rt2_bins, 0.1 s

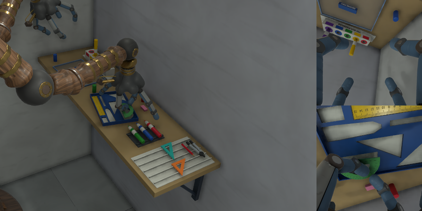R 749 -37 790, 11 7 -99, 83 53 14, 8, tips 0 -13 163, 136 0 165, 0 14 163, -136 0 165. L 592 394 974, 56 17 -81, -82 26 -51, 115, tips 0 67 179, 67 0 179, 0 -67 179, -67 0 179. Camera 152 -1278 1770, 42 70 -57, 89 -44 11

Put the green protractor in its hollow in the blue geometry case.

0 129 127 125 128 128 128 249 128 128 128 128 128 128 128 128 128 128 128 128 128 128 128 128 128 128 105 128 128 128 128 128 128 128 128 128 128 128 128
